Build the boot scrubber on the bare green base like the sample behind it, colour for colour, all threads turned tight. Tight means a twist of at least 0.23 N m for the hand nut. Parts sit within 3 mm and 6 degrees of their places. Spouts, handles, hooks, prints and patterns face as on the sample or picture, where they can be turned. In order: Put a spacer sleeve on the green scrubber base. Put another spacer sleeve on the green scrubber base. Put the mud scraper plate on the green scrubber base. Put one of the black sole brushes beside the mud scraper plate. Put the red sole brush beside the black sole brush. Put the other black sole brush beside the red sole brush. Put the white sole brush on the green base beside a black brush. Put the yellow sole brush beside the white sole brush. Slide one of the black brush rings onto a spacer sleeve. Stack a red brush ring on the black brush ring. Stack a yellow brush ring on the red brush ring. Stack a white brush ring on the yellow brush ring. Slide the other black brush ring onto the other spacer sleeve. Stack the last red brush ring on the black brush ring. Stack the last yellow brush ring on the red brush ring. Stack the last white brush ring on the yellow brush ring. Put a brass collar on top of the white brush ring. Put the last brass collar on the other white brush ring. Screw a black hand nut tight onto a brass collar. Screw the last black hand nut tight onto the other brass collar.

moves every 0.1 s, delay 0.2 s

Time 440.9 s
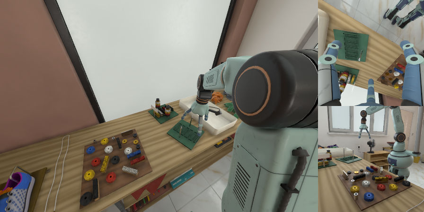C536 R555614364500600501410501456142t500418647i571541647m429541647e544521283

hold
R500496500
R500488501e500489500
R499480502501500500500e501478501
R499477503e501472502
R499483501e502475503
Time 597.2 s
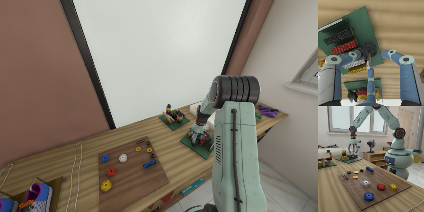C536 R569665380501600500400500507056t500464646i531518646m469518646e555542322

R456480486
R451492485
R450501484
R450506483
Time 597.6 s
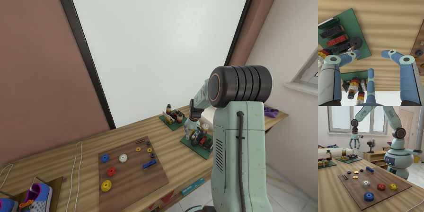C536 R552652374501600500400501507057t500463646i531518646m469518646e546532311

R451508484
R451508484
R450508484
R450509483
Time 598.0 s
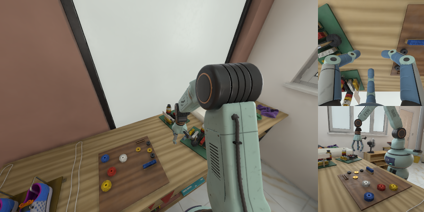C536 R530655367501600500400501507057t500463646i531518646m469518646e537530307

R450509483
R450508484
R451508484
R450509484
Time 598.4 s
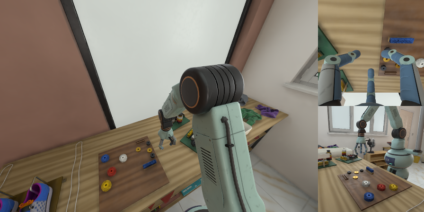C536 R508659360501600500400501507057t500463646i531518646m469518646e528531306

R449509484
R449508484
R451508484
R451509484
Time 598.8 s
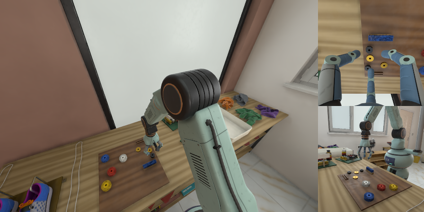C536 R486662352501600500400501507057t500463646i531518646m469518646e517534305

R449509483
R449508483
R450508484
R450509484
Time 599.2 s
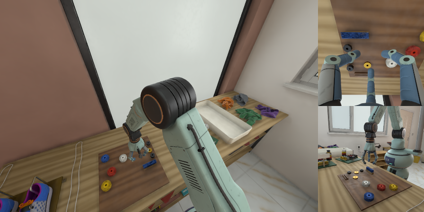C536 R464666345500600500400500507057t500463646i531518646m469518646e505539304

R450510484
R451510484500500500500
R452512484
R454516485
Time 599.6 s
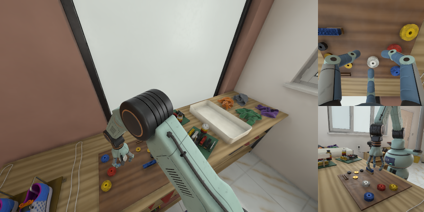C536 R442670338500600500400500507057t500463646i531518646m469518646e493546302

R461518487
R475519491
R489517497
R497510500
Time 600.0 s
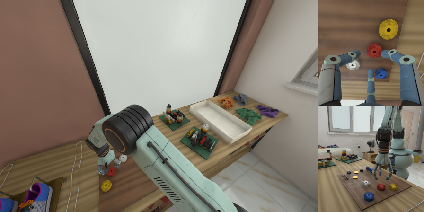C536 R423677332501600499400501507057t500463646i531519646m469518646e481557300

hold
hold
hold
hold
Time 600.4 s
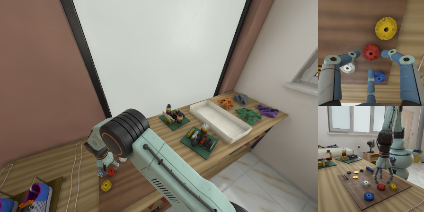C536 R422681332500600500400500507057t500463646i531518646m469518646e478561300

R501511500
R501522500t500503500i498498500m502499500
R500524500i496498500m504498500
R500520500t500504500i497498500
R500512500t500504500i496498500m503498500
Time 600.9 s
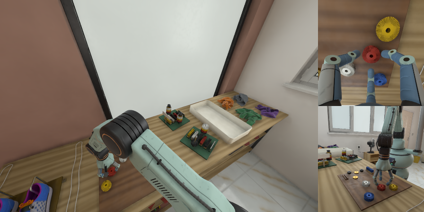C536 R422685332500600499400500507057t500463646i531518646m469518646e477563301

R500505500t500504500i501500500m499501500
R500502500t500502499i496498499m504498499
Rt500505498i491495497m509495497
Rt500508498i486492496m513492496
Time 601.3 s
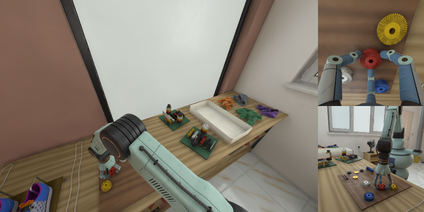C536 R422691332500600500400500507050t500467646i529517646m471517646e475567302

Rt500508498i488493496
R501499500
R503490501
R509480503m511494496
R524475507
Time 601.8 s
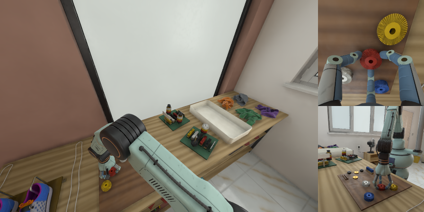C536 R422691332500600500400500507048t500468646i528516646m473515646e475567302

R538477512
R547480516500500500500
R550484517
R552486517
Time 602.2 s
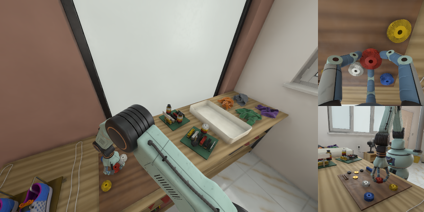C536 R432681335500600500400500507048t500468646i528516646m473515646e483557303

R552488517
R552488517
R552488517
R551489517
